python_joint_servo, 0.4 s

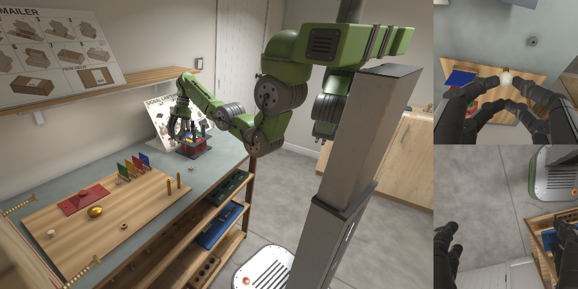R joints 73 -58 92 78 121 146 -42, 164 -463 89, 0 0 -100, 0 100 0, 126, tips 18 -74 147, 18 74 147, -18 74 147, -18 -74 147. L joints -2 12 75 22 80 165 121, 543 277 170, -17 38 -91, -91 -42 0, 14, tips 18 15 146, 18 -15 146, -18 -6 146, -18 4 145. Torso joints 744. Base. Camera -272 745 635, 66 -58 -48, -65 -76 3
right.servo_j([1.267, -1.009, 1.598, 1.366, 2.113, 2.553, -0.724])
right.gripper.move(0.126)
right.move_thumb(0.018, -0.074, 0.147)
right.move_index(0.018, 0.074, 0.147)
right.move_middle(-0.018, 0.074, 0.147)
right.move_ring(-0.018, -0.074, 0.147)
left.servo_j([-0.028, 0.212, 1.306, 0.391, 1.391, 2.883, 2.109])
left.gripper.move(0.014)
left.move_thumb(0.018, 0.015, 0.146)
left.move_index(0.018, -0.015, 0.146)
left.move_middle(-0.018, -0.006, 0.146)
left.move_ring(-0.018, 0.004, 0.145)
torso.move(0.744)
base.move(0.000, 0.000, 0.000)

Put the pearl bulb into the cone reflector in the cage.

right.servo_j([1.269, -0.993, 1.571, 1.380, 2.109, 2.559, -0.732])
left.servo_j([-0.158, 0.574, 1.126, 0.154, 1.508, 2.846, 2.350])
left.gripper.move(0.000)
left.move_thumb(0.018, -0.001, 0.140)
left.move_index(0.018, 0.008, 0.135)
left.move_middle(-0.018, 0.016, 0.133)
left.move_ring(-0.018, -0.017, 0.133)
torso.move(0.746)
